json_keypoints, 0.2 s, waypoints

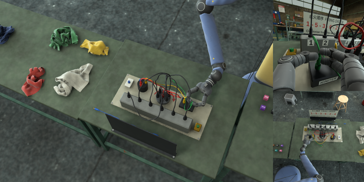R 799 -431 941, 98 -19 -11, -18 -98 6, 2, tips 0 -11 156, 15 11 158, -15 15 160. Base. Camera 1562 -165 2623, -34 -33 -88, -55 83 -9
{"arm": {"points": [682.2, -408.3, 954.4, 801.3, -419.9, 940.7, 797.4, -441.4, 941.9], "thumb": [0.0, -11.3, 156.4], "index": [15.2, 11.0, 158.4], "middle": [-15.2, 15.3, 160.1]}, "base": [0.0, 0.0, 0.000]}

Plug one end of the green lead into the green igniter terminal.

{"arm": {"points": [680.7, -406.2, 939.2, 799.7, -418.6, 925.0, 796.1, -438.2, 926.1], "thumb": [0.0, 4.6, 146.6], "index": [15.2, -1.8, 151.5], "middle": [-15.2, -2.8, 151.1]}, "base": [0.1, 0.0, 0.000]}
